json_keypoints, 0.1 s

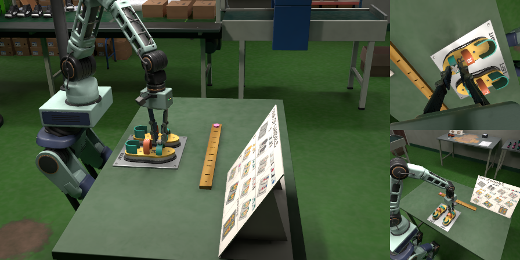R 398 -236 916, 0 0 -100, -97 25 0, 23. Base. Camera 719 -1611 1616, -12 89 -43, 99 13 -3
{"arm": {"points": [397.8, -236.3, 1036.2, 418.5, -241.9, 916.2, 377.2, -231.0, 916.1]}, "base": [0.0, 0.0, 0.000]}

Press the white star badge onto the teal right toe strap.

{"arm": {"points": [397.7, -236.3, 1031.9, 413.4, -240.5, 911.9, 382.2, -232.3, 911.9]}}
